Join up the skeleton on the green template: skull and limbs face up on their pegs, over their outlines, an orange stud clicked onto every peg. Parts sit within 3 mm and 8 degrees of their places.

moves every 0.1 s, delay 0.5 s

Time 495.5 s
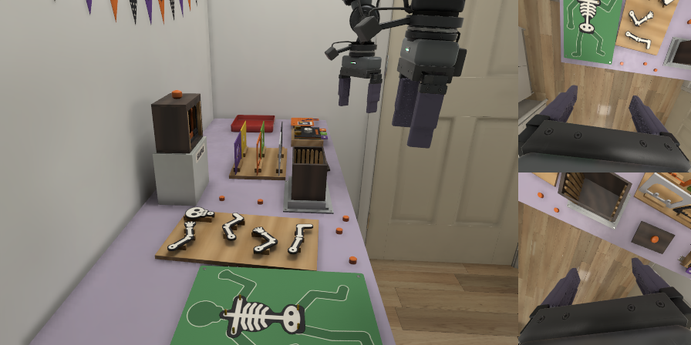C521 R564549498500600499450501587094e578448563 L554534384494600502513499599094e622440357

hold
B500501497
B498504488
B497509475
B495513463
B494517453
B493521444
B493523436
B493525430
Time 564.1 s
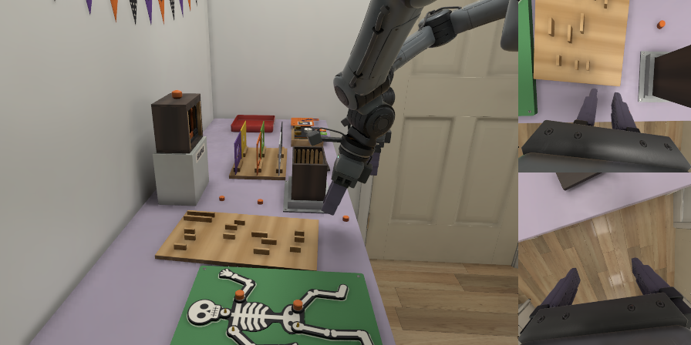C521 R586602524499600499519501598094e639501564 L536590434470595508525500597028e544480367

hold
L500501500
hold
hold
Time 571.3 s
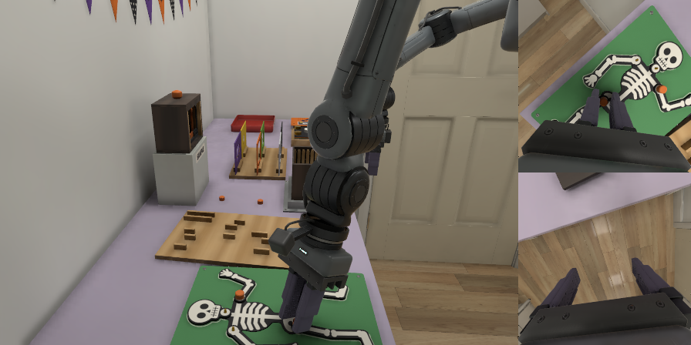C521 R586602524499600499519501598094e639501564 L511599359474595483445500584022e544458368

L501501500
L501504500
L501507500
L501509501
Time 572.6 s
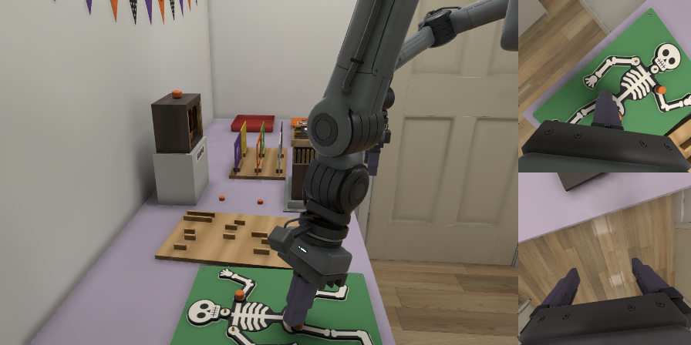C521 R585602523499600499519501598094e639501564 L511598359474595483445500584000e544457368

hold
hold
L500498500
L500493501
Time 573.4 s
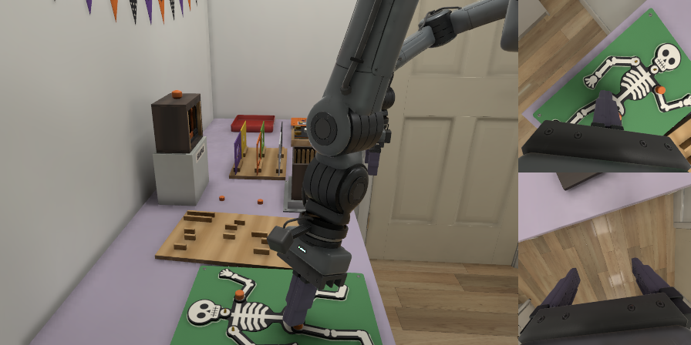C521 R586602524499600499519501598094e639501564 L511598359474595483445500584000e544457368

L492497564500531500500
L491499567500532500500
L491500569500532501500
L492501569500533501500
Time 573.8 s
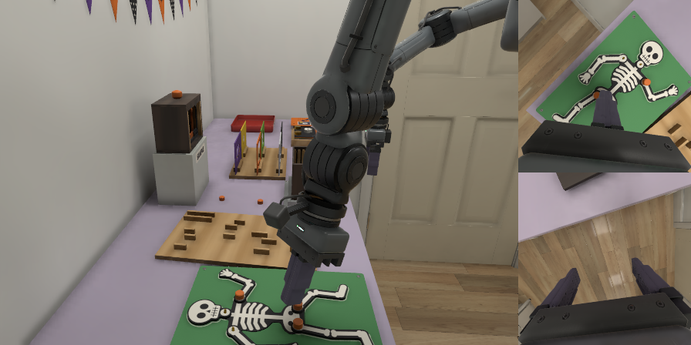C521 R586602524499600499519501598094e639501564 L510591365473595485453500588000e545451369

L493501569500533501500
L492500568501533501500
L492500568501533500500
L493500569500533500500
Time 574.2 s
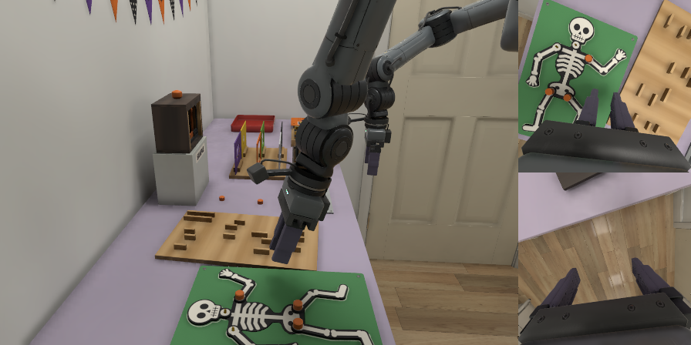C521 R586602524499600499519501598094e639501564 L506589393468595499498500600028e544451370

L493500569501533501500
L494501567501533501500
L494503565500532501500
L494506563500530500500
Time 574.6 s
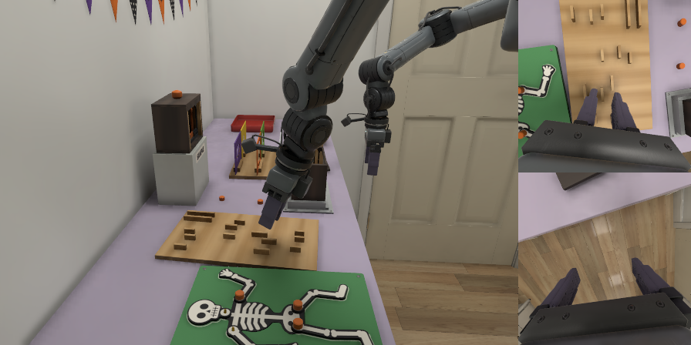C521 R586602524499600499519501598094e639501564 L504589419470594513541500591028e543462369

L497513550501524500500
L499518533501516500500
L500517514500508500500
L499510504
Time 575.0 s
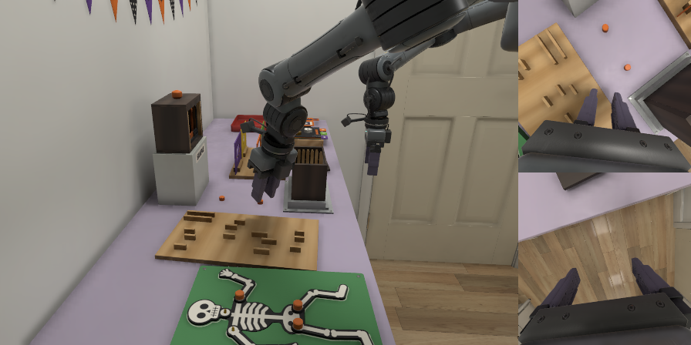C521 R586602524499600499519501598094e639501564 L500590453481594528583500555028e544490370

L499505500
hold
L501501499500500500500
hold
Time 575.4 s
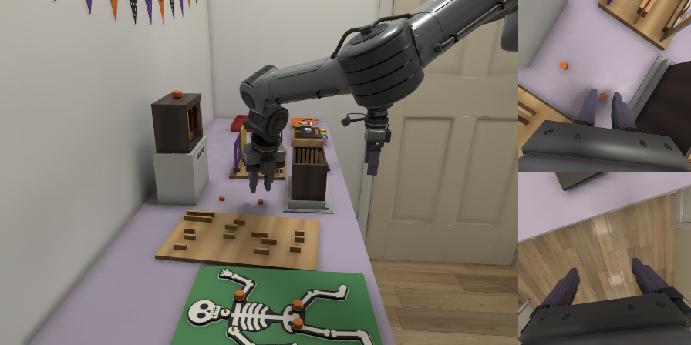C521 R586602524499600499519501598094e639501564 L499596472491594534596499527028e541509386

hold
hold
L500506500
L500511500
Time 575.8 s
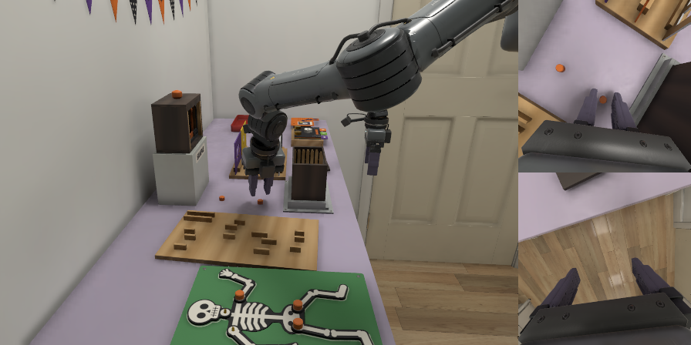C521 R586602524499600499519501598094e639501564 L499598472491594534597500526028e541511388

L500512500
L500510500
L500507500
L500503500
L500501500
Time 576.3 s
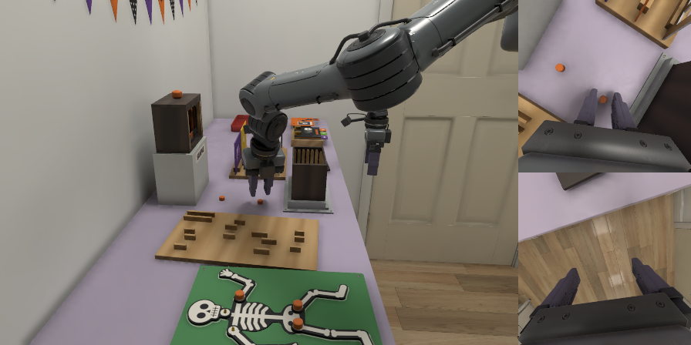C521 R586602524499600499519501598094e639501564 L499598472491594534597500526028e542511388

L500500500500500500472
L500500500
hold
hold
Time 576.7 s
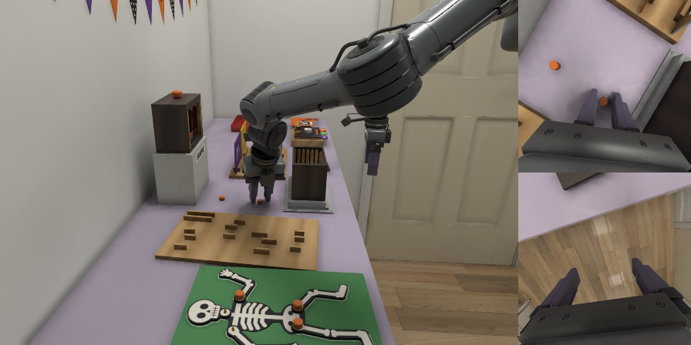C521 R586602524499600499519501598094e639501564 L499603472491594534597500526028e542513389

hold
hold
hold
hold
L500495500
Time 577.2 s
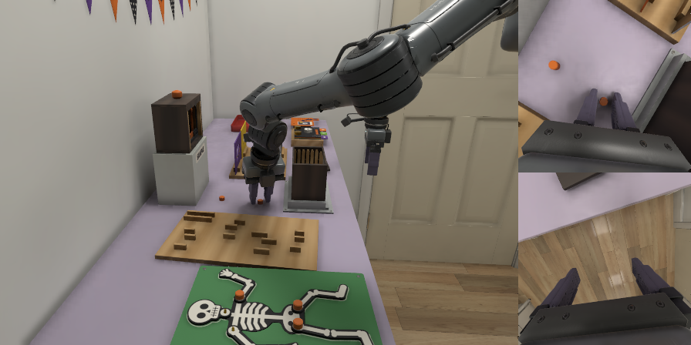C521 R586602524499600499519501598094e639501564 L499603472491594534597500526028e542514389

L500488499
L498477493500497500500
L497470484500492500500
L494474466500484500500
L492484451500477500500
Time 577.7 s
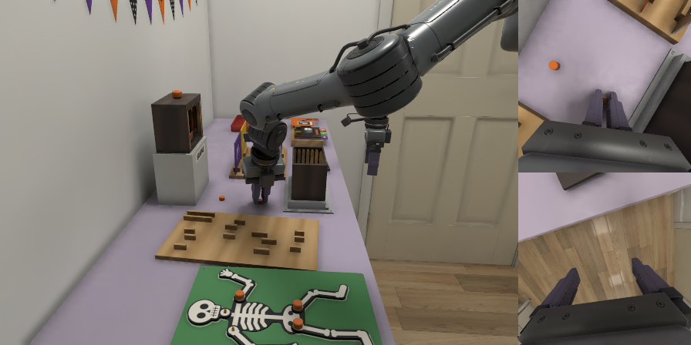C521 R586602524499600499519501598094e639501564 L499603472491594534597500526014e542514389

L491492442500473500500
L490497439500471500500
L490499438500471500500
L490500438500470500500
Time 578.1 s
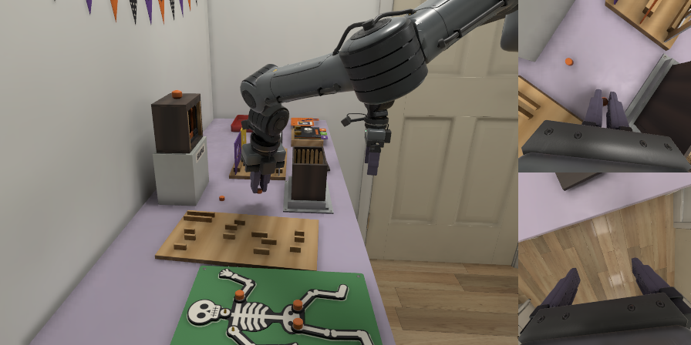C521 R586602524499600499519501598094e639501564 L498594469489594533595500532014e542508384

L490500438500470500500
L490500437500470500500
L491500436500470500500
L492500436500470500500
